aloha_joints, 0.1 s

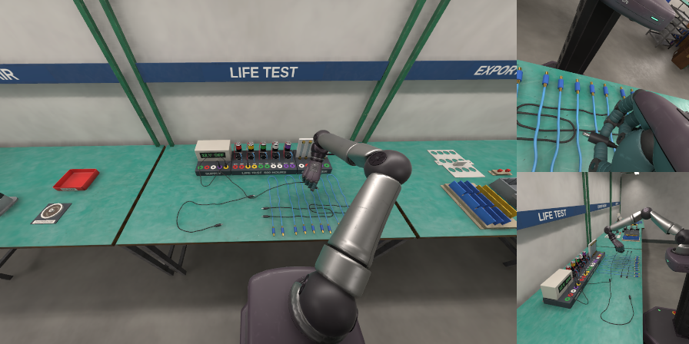R joints 37 66 45 64 -28 100 -146, 520 -129 114, -5 -8 -100, -88 47 0, 1, tips 18 34 106, 19 56 108, 6 45 63, -10 42 56, -22 42 51. Torso joints 701. Base. Camera 22 150 786, 67 -2 -74, -3 -100 0
[0.639, 1.147, 0.778, 1.114, -0.481, 1.745, -2.541, 0.01, 0.018, 0.034, 0.106, 0.019, 0.056, 0.108, 0.006, 0.045, 0.063, -0.010, 0.042, 0.056, -0.022, 0.042, 0.051, 0.701, 0.000, 0.000, 0.000]

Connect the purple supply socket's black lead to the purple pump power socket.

[0.701, 1.155, 0.823, 1.110, -0.389, 1.685, -2.439, 0.00, 0.018, 0.038, 0.103, 0.020, 0.048, 0.104, 0.006, 0.045, 0.063, -0.010, 0.042, 0.056, -0.022, 0.042, 0.051, 0.701, 0.000, 0.000, 0.000]
